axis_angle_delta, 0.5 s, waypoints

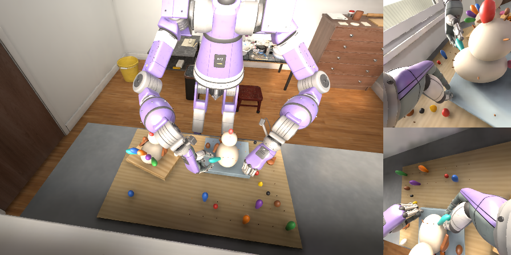R 473 6 101, -54 72 -44, 62 -1 -79, 5, tips 9 32 123, 17 60 125, 7 45 63, -10 43 56. L 458 150 46, -1 -10 -99, -76 64 -6, 0, tips 15 -36 124, 16 -58 126, 7 -44 74, -10 -40 66. Base. Camera 911 -10 728, -69 -10 -72, -14 99 0

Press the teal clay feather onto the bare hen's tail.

right position: 1.6 -1.5 0.8; rotation: -0.56 0.27 0.78 1.5; gripper: 0.9; thumb: 0.0 -0.3 0.0; index: 0.0 0.3 0.0; middle: 0.0 -0.1 0.0; ring: 0.0 0.0 0.0
left position: -0.1 0.1 2.2; rotation: -0.38 -0.20 -0.90 0.3; gripper: 1.3; thumb: -0.1 0.9 0.0; index: -0.1 -0.6 0.0; middle: 0.0 0.1 0.0; ring: 0.0 0.0 -0.1
base: 0.0 0.0 0.0
